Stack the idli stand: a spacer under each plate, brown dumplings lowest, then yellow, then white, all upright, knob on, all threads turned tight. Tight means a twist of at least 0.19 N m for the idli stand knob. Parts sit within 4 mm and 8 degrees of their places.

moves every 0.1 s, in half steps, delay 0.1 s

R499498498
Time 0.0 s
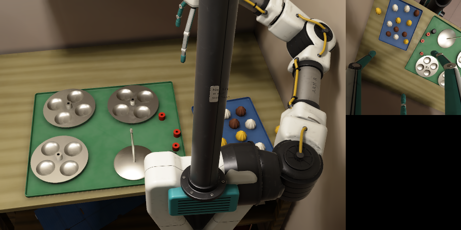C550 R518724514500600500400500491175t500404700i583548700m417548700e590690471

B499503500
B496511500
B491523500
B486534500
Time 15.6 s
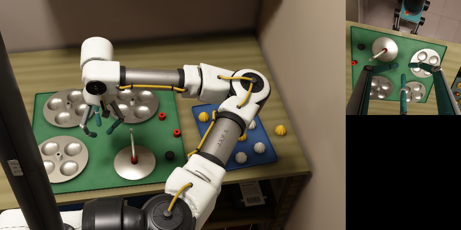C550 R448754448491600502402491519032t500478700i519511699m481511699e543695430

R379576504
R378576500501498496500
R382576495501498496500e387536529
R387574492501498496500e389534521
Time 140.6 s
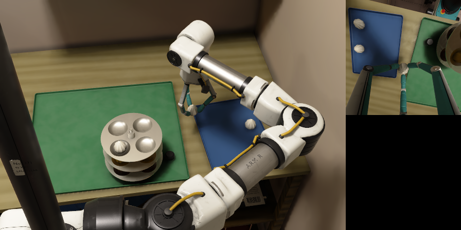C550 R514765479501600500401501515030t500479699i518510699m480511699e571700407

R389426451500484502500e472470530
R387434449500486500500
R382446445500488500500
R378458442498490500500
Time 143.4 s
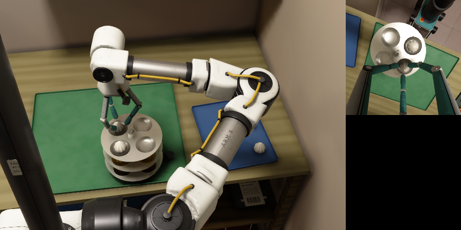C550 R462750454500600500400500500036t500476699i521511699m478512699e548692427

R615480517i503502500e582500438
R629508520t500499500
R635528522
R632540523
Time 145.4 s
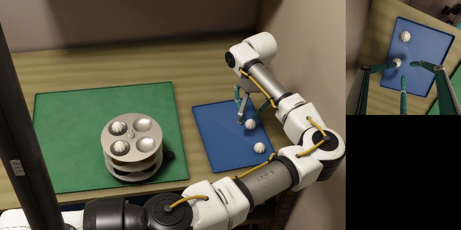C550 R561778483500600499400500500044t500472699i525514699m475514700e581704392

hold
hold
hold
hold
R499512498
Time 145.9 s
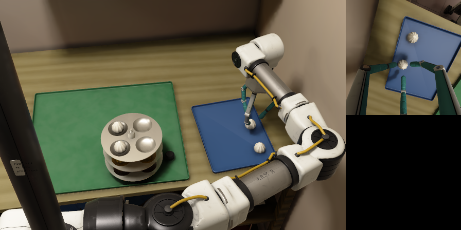C550 R567780485500600500400500500044t500472699i525514699m475514700e581704393

R499526498t500502500i498499500m502498500
R501540496i497499499m503498499
R501544496t500505499i493496498m507496498
R501536496t500499500i500501500m501500500
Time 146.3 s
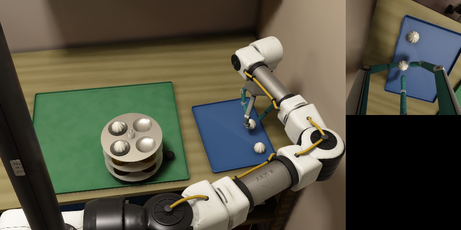C550 R567784485500600500400500500041t500473699i524513699m477513699e581705393

R499524498t500503500i496498500m504498500
Rt500500501i501501501m498501501
Rt500502500i497498500m503498500
R499500498t500499500i502501501m497502501
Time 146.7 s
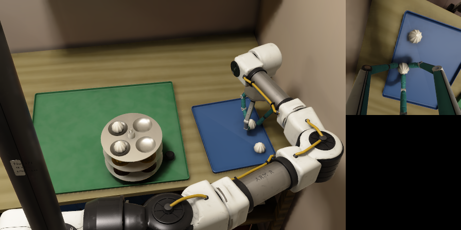C550 R567789484500600500400500500033t500476699i520512699m481511699e581706393

Rt500502500i499499501m498501501
Rt500504501i497498501m498501501
hold
Rt500501499i498499499m502499499
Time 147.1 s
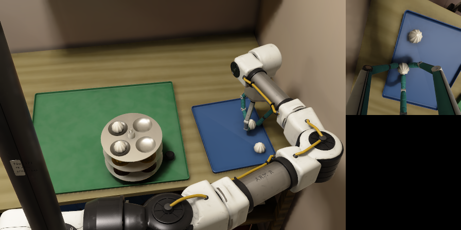C550 R567789484500600500400500500035t500477699i520512700m479512700e581706393

Rt500504498i493495497m508495498
Rt500505498
Ri494496498m506497499
Rt500504499i495497499m504498499
hold
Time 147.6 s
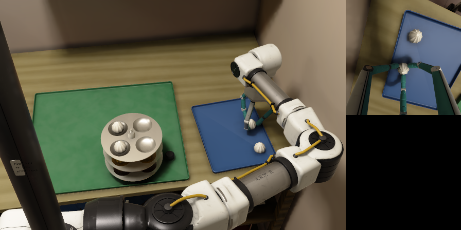C550 R567789484500600500400500500031t500478699i518510699m481511699e581706393

hold
R493478494500502500500
R484458490500504500500
R462440480
R437436465500506500500
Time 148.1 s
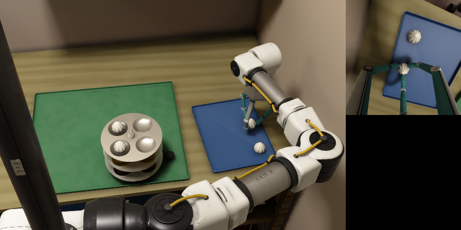C550 R567788484500600500400500500031t500478699i518510700m480511699e581706393

R413440453
R397444443500506500500
R390444437e507484487
R389442435500506500500e504482493
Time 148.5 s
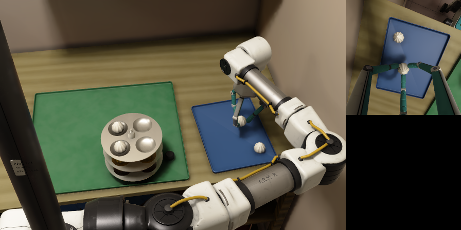C550 R555778478500600500400500504030t500478699i518510700m481511699e583704390

R391436435500506500500i496496498
R393432436498508501500i495495498
R394430436498508501500i496496498
R394430436498508501500
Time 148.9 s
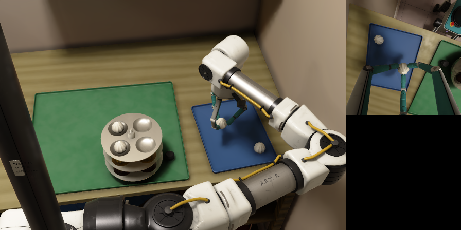C550 R539770469501600501400501506030t500478699i518510699m481511699e583701388

R393432436500508500500
R390436437500506500500m503498499
R386444436500506502500e479476534
R384452438498506501500
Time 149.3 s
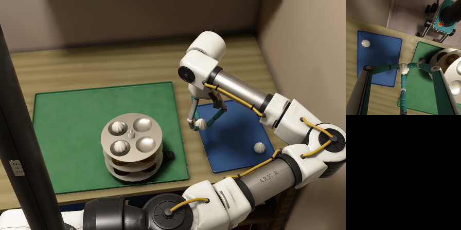C550 R522759459501600501401500511030t500478699i518510699m481511699e582698392

R380462437498506501500
R377472438
R383484441500504500500
R390494445
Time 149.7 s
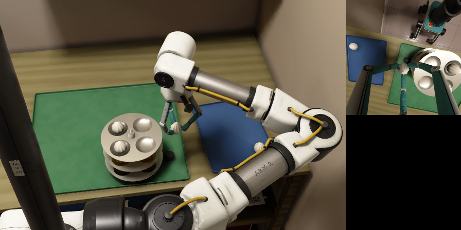C550 R501751448500600500401500515030t500478699i518510699m481511699e576694400

R405508453e461494548
R423520462498502501500e468496537
R447528474e480506524
R469530484
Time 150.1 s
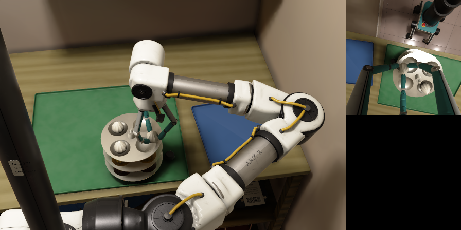C550 R485752440501600501401501516030t500478699i518510699m481511699e569693409

R486522490
hold
hold
hold
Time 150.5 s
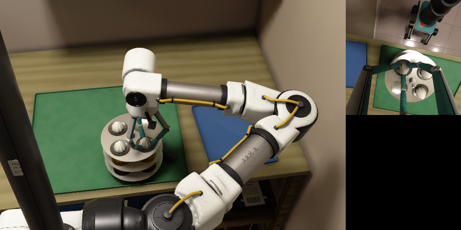C550 R481756439500600500401500516030t500478699i518510699m481511699e567694411

hold
R498500500t500502500i498498500m501499500
Rt500499500i500500501m500500501
Ri501500500m499501500
R499496498t500498500i501501500m499501500
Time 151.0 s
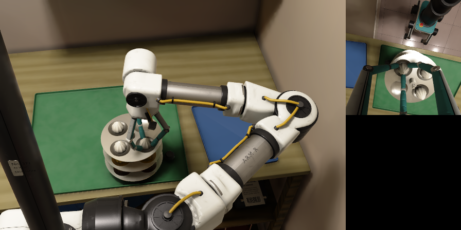C550 R481756439500600500401500516031t500478699i519510700m480511700e567694411

R501478496t500498500i502501499m498501499
R507460496t500501500i500500499m500500499
R531446493t500496500i505503500m496502500
R556448491
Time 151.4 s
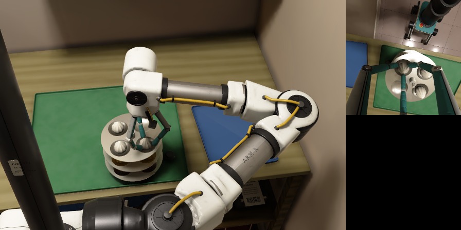C550 R482754439500600500401500516035t500476699i520511699m479512699e567694411

R588470487t500496500
R611500485
R623526486t500499500m499501500
R628540493
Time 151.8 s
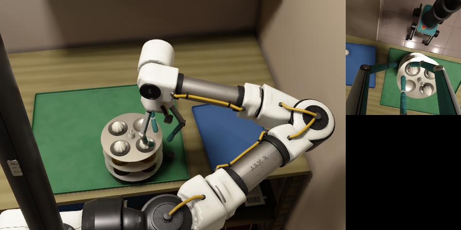C550 R493749437500600500401500516044t500472699i525514699m476514699e576693401

R625546503
R623548513
R622548525
R621548535
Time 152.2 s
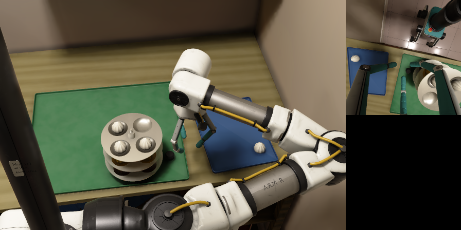C550 R514756437499600499401500516045t500471699i525514699m475515699e586698383

R619548543502500499500
R615548550
R615546552
R614546554
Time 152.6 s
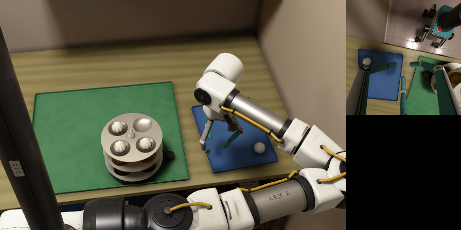C550 R534764444499600499401499516045t500471699i525514699m475515699e590700372

R617546552
R617546550
R616546546
R611544541
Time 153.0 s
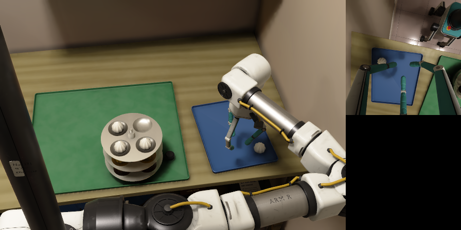C550 R553772453499600500401499516045t500471699i525514699m475515699e591701369

R593536532
R571528522
R540516512
hold
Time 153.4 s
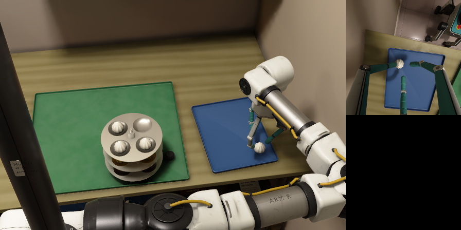C550 R569779459499600500401499516045t500471699i525514699m475515699e591702369

hold
R498498500
hold
hold
R497512497
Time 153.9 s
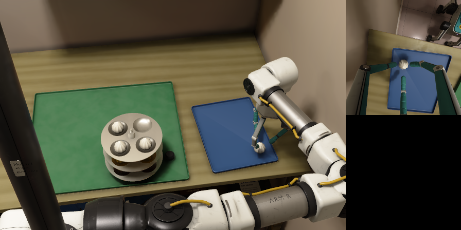C550 R572780460500600500401500516045t500471699i525514699m475515699e591702369

R497528497t500502500i498499500m502499500
R497540495i497499499m503498499
R499542498t500505499i493496498m507496498e500500506
R499536496t500499500i500500501m500500501
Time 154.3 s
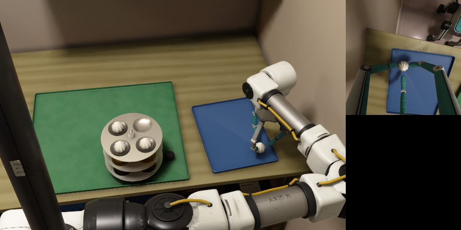C550 R572785460500600500401500516040t500473699i522513699m477513699e591703370

R499524498t500503500i496498500m504498500
Rt500500501i502501501m499501501
Rt500503500i496498499m504498499
Rt500499500i502501500m498501500
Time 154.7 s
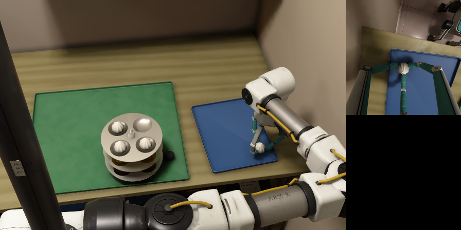C550 R572789460500600500401500516035t500475699i520512699m480512699e590703370

Rt500502500i499499500m499501500
Rt500504501i497498501
Rt500504500m499500500
Rt500501500i499500500m500500501
Rt500505498i494497498m506496499
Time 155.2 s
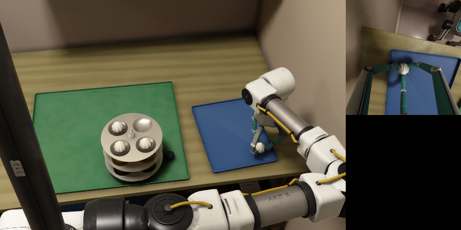C550 R572789460500600500401500516033t500478700i519511700m479512699e590703370

Ri494496497m507496498
Rt500505499
Ri495496498m504497499
hold
Ri495496499m504498499
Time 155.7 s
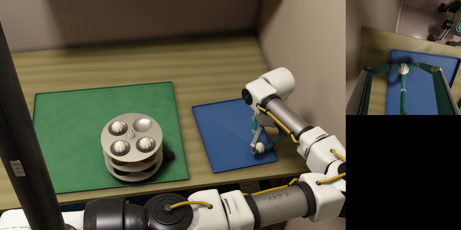C550 R572789460500600500401500516030t500479699i518510699m480512699e590703370

hold
hold
R490478498500498500500
R478458497500494500500
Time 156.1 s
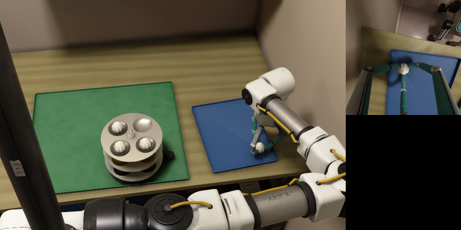C550 R572789460500600500401500516030t500479699i518511699m480512699e590703370

R449438497500488500500
R420428496500482500500
R392430495500476498500
R374436493500474498500
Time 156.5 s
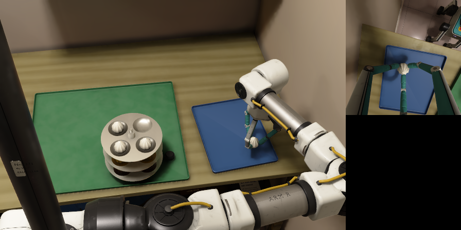C550 R563780460500600500400500509030t500479699i518510699m480512699e590702371

R366440493500472500500
R361440494500470500500
R363436494498466501500
R365432495498464500500e473484567
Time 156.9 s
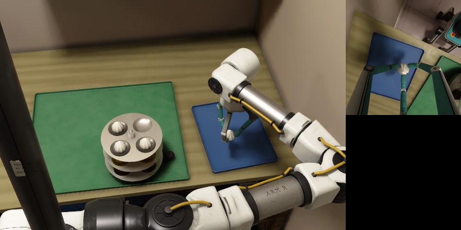C550 R545772459500600501400500496030t500479699i518510699m481512699e588701377

R368428493498464500500
R369426496500464500500
R367432495500468502500
R363438494500472502500
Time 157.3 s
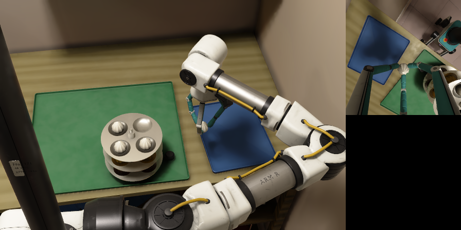C550 R524761459501600500403501476030t500479699i518510699m481512699e583699390

R360448491500478502500i495495498e444476583
R358454491500484500500e435476587
R362464492500486500500e431478584
R368476491500486500500e428486579
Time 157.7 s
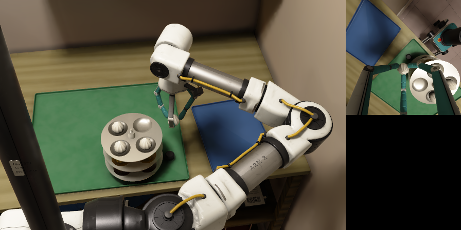C550 R499752458501600500408501462030t500479699i518510699m481512699e573695404

R387500492500484500500e439492563
R409518493500484502500
R439532495500484502500
R466536497500488502500
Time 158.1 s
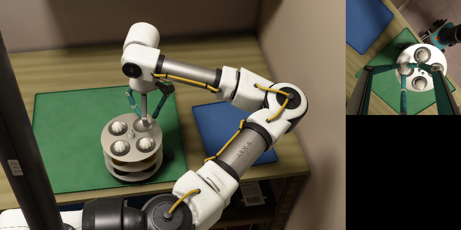C550 R482751457501600500411501455030t500479699i518510699m481512699e562693416

R484526498m503499500
R495514497
R497502497502498500500
hold
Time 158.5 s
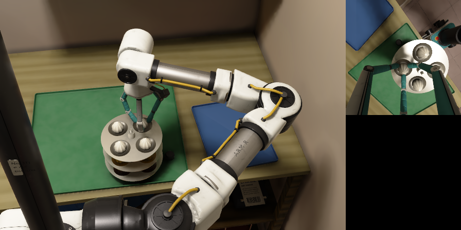C550 R478756457500600500413500450030t500479699i518510699m481512700e560695418

hold
hold
R499500498t500502499i497498499m501499499
Rt500501500i500500501m500499500
Rt500499500i501500500m499501500
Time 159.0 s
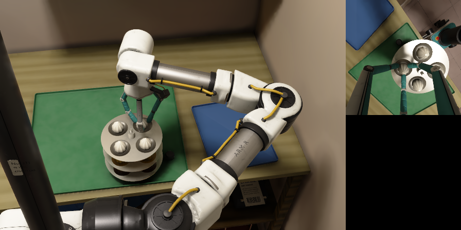C550 R478756457500600500414500450030t500479699i518510699m481512700e560695418

R499496498t500498500i502500500m499501500
R500480498500502500500t500497500i502501499m498502500
R500458498500504502500t500497500i503501500m497502500
R506430500499510504500t500496500i503502500
